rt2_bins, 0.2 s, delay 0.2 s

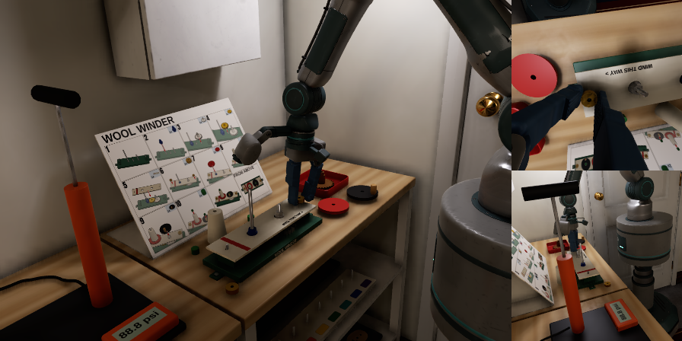R 477 148 63, 5 10 -99, 37 92 12, 24. Base. Camera -129 870 517, 66 -65 -37, -71 -70 -6

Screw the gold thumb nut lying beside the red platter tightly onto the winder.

0 130 125 128 129 128 52 230 128 128 128
